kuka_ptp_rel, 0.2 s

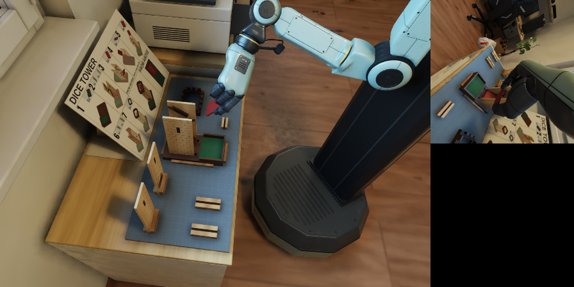R joints 44 -5 113 41 -89 -104, 467 -185 917, 40 -26 -88, 54 84 -1, 28, tips 20 24 148, 20 88 150, 8 53 76, -14 51 67. Torso joints 749. Base. Camera 735 295 1527, -26 -49 -83, -90 44 3

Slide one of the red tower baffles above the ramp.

PTP_REL {A1 -5.26, A2 -3.76, A3 1.51, A4 -0.48, A5 10.31, A6 -1.93}
GRIP(12.5)
